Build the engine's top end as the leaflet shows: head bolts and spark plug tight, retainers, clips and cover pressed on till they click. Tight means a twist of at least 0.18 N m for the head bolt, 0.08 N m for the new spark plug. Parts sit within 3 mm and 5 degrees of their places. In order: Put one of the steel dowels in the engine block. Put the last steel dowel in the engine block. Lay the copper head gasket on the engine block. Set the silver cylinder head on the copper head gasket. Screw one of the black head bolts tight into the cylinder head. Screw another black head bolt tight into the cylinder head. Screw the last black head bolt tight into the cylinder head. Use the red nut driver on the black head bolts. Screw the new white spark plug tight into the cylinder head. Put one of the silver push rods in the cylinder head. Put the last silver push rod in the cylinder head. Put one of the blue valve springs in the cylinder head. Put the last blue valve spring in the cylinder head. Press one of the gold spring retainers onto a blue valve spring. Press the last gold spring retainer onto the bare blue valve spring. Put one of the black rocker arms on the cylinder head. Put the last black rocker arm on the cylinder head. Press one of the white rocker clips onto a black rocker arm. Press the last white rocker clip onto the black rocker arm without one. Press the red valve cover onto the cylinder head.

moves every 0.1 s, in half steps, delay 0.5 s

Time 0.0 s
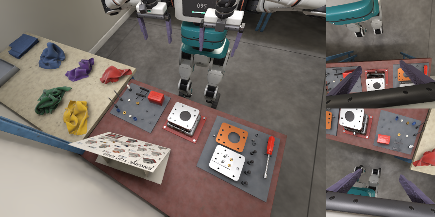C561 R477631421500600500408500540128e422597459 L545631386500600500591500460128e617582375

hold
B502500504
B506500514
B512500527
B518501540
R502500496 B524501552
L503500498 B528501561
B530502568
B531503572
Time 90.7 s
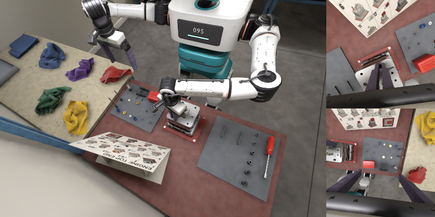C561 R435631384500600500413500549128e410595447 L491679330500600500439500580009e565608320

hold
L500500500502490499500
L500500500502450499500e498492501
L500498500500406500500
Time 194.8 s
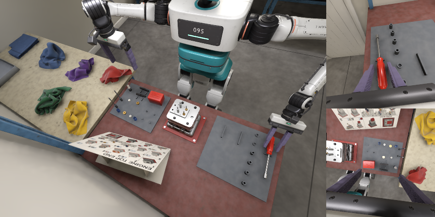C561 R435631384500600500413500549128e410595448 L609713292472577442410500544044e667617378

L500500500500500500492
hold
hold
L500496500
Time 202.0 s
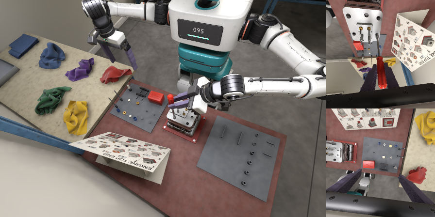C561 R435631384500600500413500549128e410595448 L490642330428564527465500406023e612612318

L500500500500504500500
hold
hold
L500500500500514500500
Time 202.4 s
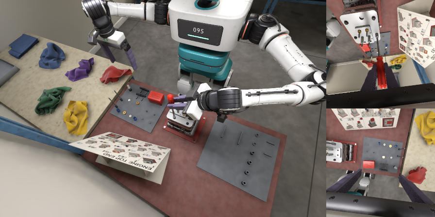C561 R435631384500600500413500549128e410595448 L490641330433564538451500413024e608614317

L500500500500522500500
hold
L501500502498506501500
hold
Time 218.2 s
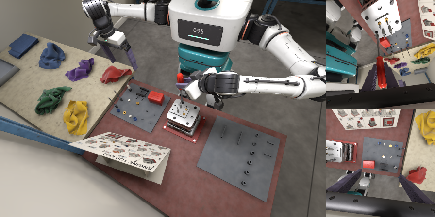C561 R435631384500600500413500549128e410596447 L501637352446567552431500427023e613608319

L499502498502500499500
L499500498
L500500500
L501504502
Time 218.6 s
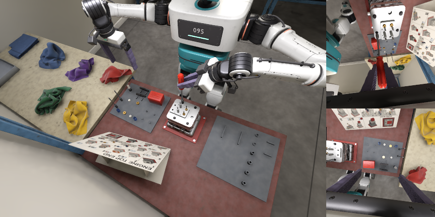C561 R435631384500600500413500549128e410595447 L502638352431567530460500408023e622605323

L501510502
L500512500
L500510500
L500508500
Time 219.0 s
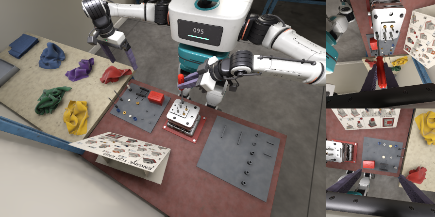C561 R435631384500600500413500549128e410595447 L502638352431567529461500408023e622605322

L500508500500502500500e500498500
L500508500500516500500e492500496
L500508500499530498500e476514488
L500508500499538498500e465520484
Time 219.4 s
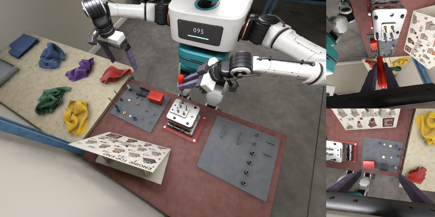C561 R435631384500600500413500549128e410595447 L502640352432567529461500408023e622606322

L501508502499538498500e461514485
L501500502500538500500
L501500502498538501500
L501500502500526500500
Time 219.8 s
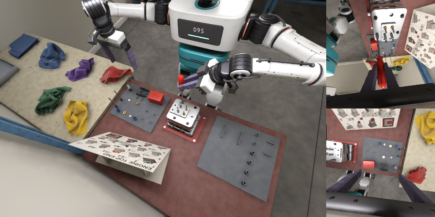C561 R435631384500600500413500549128e410595448 L502640352434566535454500411023e620607321

hold
hold
L500498500500472500500
L499492498500446500500
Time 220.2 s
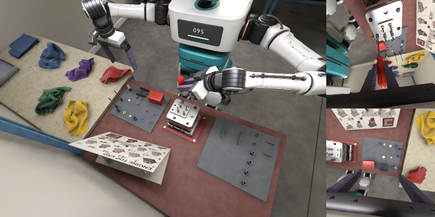C561 R435631384500600500413500549128e410596447 L502641352446567551431500427024e611610318

L500478500500460500500
L500460500e512474506
L499442498e498470501
L503432498
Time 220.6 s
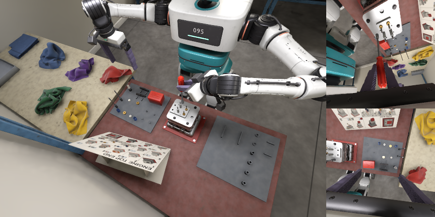C561 R435631384500600500413500549128e410596447 L502641352448567553428500430024e613610319

L527428489500506500500
L554440479501514502500
L582488466501526502500
L606538457500536500500e553538520
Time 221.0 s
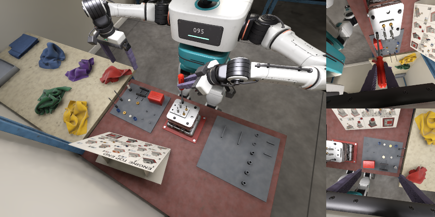C561 R435631384500600500413500549128e410595448 L502635352437567540447500415023e618604321

L615562453500540500500e550534522
L618568453499542498500
L619570452490542490500
L621572448478544481500
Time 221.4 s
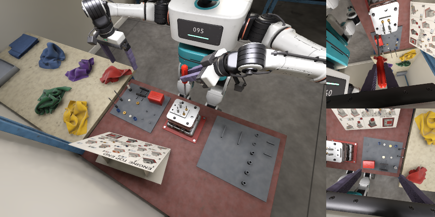C561 R435631384500600500413500549128e410595448 L510622349440567544441500419023e623604323

L623574444462544473500e505494504
L625576440448546472500e516490511
L624574436441546472500e527492519
L624572431439546476500
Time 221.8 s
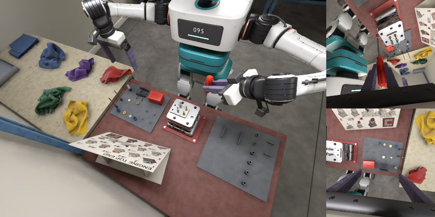C561 R435631384500600500413500549128e410595448 L535635338456567559420500440023e631611327

L621570428438546482500
L618568428438544484500
L616564427437544490500
L611562428436544496500
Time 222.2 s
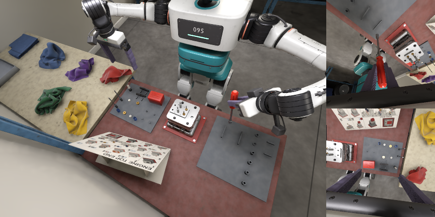C561 R435631384500600500413500549128e410595448 L562651325488589544405502470023e636610330

L605560430438544502500
L596558435439544506500e572498674
L568570451443540508500e545502655
L534588469448536512500e522504611
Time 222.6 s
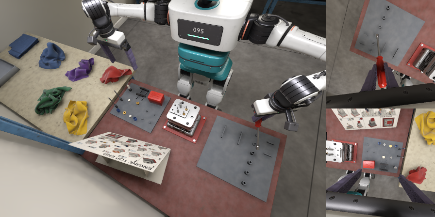C561 R435631384500600500413500549128e410595448 L587666310507600500400507501023e652613345

L512598483460532510500e510508563
Re500502497 L501604494473522508500e502528519
L495600504486512505500e498544497
L494582505
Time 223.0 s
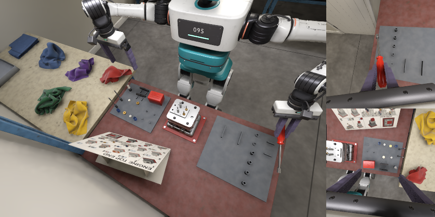C561 R435631384500600500413500549128e410595448 L609679294497589455405511528023e667613379

L496562505
L498540504
L500522503500502500500
L500510503
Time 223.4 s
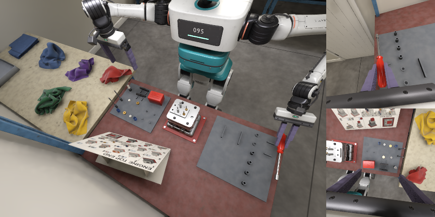C561 R435631384500600500413500549128e410595447 L612701291481574435411514543023e668619386

L498502501
hold
hold
L500500500500498500521e500494493
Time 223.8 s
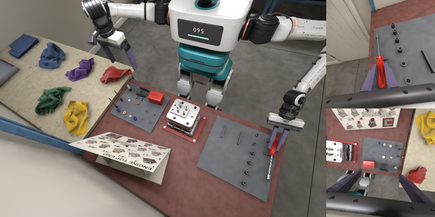C561 R435631384500600500413500549128e410595447 L611712291480573435411514544023e667623383

Le500490490
hold
hold
hold
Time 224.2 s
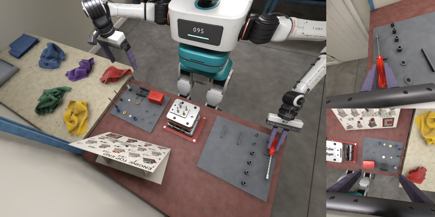C561 R435631384500600500413500549128e410595447 L611713291479573435412514544023e667623383

L500494500
L500474500
L503456500502500499500
L504458502512500496500
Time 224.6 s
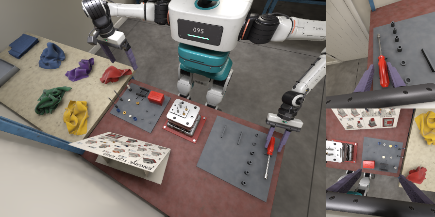C561 R435631384500600500413500549128e410595447 L611713292480573435411514544044e667622382

L502468503525498493500
L499476506533496490500
L500478507536498491500
L502478509536498491500
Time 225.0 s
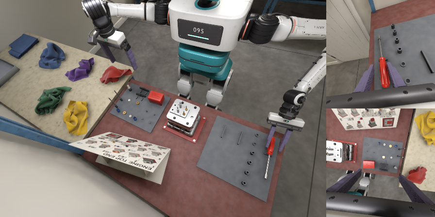C561 R435631384500600500413500549128e410595447 L612708292480573435411515544044e667618383

L501478512536496491500
L501478512536496491500
L502476509536498491500
L502474509536498491500
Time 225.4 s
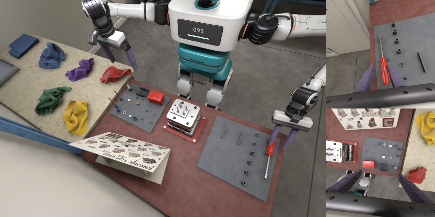C561 R435631384500600500413500549128e410595447 L612702293486587453411510545044e666609375

L503474510536496491500
L502474509528498491500
L502478506521498494500
L502486503510498497500
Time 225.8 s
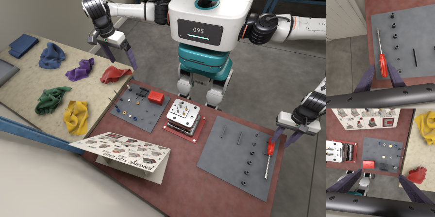C561 R435631384500600500413500549128e410595447 L613696295493597477411505546044e663610366

hold
hold
hold
R492518506500502500460e499502516
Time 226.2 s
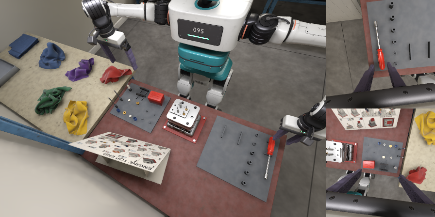C561 R435631384500600500413500549128e410595447 L613691297499600499410500544044e659613357

R482542516500504500460e498506537
R472566529500512500460
R465586537500522500500
R459600539500526500460
R456602541500528500460
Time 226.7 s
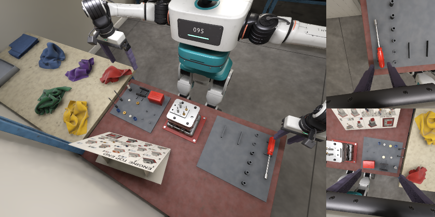C561 R435631384500600500413500549128e410595447 L613690297500600500410500544044e659613356

R457604543500528500460
R457604543500528500477
R457604543500528500500
R459600541500528500500
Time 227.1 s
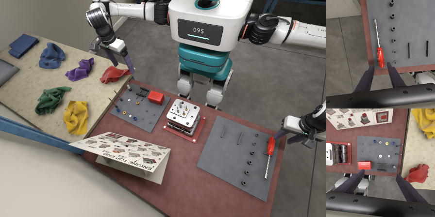C561 R428648391500600500419500559085e409604462 L613690297500600500410500544044e659613356

R462592536501526502500
R469580531500520503500
R479566521498512501500
R488550511500506500500
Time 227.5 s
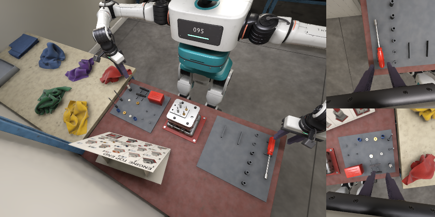C561 R419671400500600500434500575034e411612476 L613690297500600500410500544044e659613356

R495532504
R498516501
R500506500
hold
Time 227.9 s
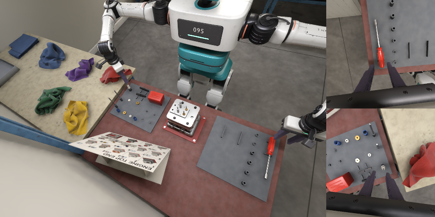C561 R411690408500600500448500585034e414615482 L613690297500600500410500544044e659613356

hold
R500522500
R500544500
R500556500
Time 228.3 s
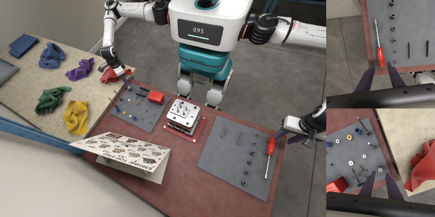C561 R410697409500600501449499586034e414615482 L613690297500600500410500544044e659613356

R500556500
R502542499
R500524500498500501466
R500510500
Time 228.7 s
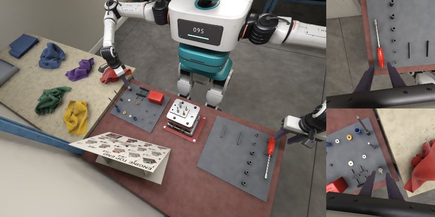C561 R410700409500600501449499586034e413616481 L613690297500600500410500544044e659613356

R500504500
hold
hold
hold
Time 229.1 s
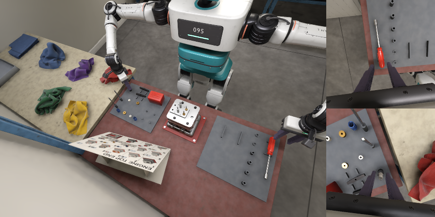C561 R410710409500600501449499586034e412617479 L613690297500600500410500544044e659613356

R500496500
R500474500
R505450496
R524434482500498500500
